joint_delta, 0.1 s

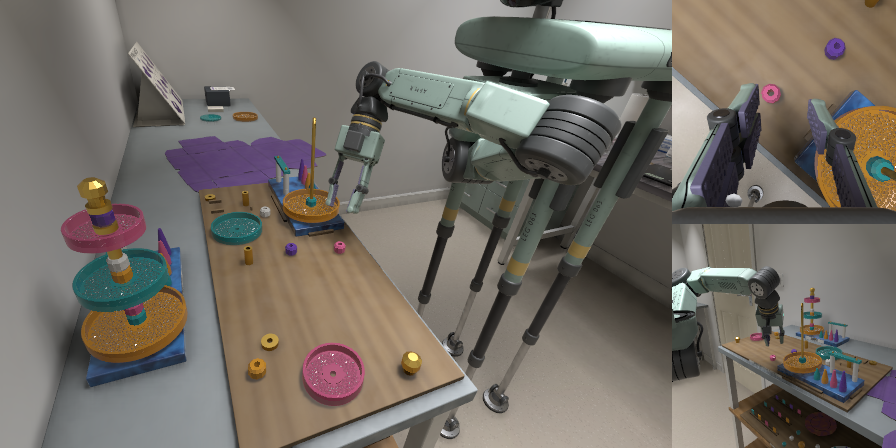R joints -69 113 62 141 82 102 64, 571 30 116, 38 33 -86, 66 -75 0, 40. Torso joints 597. Base. Camera 836 596 450, -35 -77 -53, -93 37 7

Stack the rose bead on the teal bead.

R489497565492538494451500 B500500500
